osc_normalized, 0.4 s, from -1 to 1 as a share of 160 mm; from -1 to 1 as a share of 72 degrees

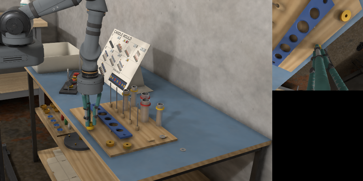R 282 -245 47, 1 0 -100, -4 -100 0, 18. Base. Camera -215 -1425 693, 48 80 -37, 87 -50 5

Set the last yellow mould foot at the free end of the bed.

[0.119, 0.389, 0.182, 0.000, 0.000, 0.000, 0.84, 0.000, 0.000, 0.000]
